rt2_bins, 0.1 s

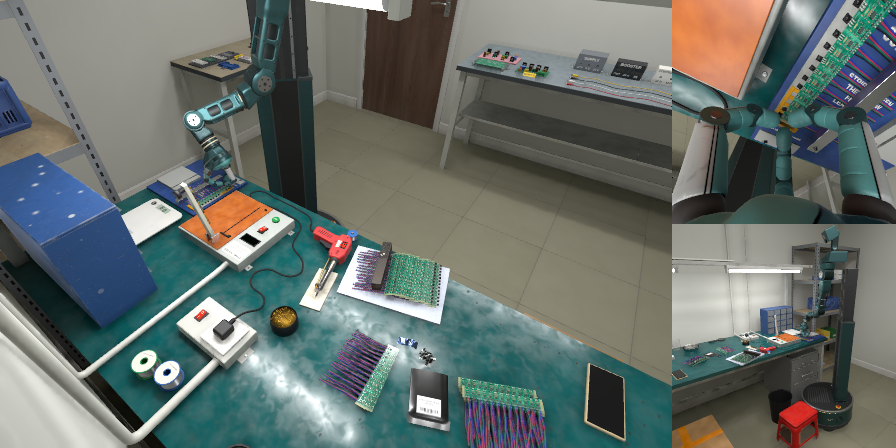R 244 -261 791, -3 4 -100, -73 -69 0, 12, tips 0 -14 137, 12 7 137, -13 7 137. Base. Camera 1396 -67 1560, -74 14 -66, 19 98 0

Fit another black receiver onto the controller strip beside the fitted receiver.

0 128 128 128 128 128 128 234 128 128 128 128 128 128 128 128 128 128 128 128
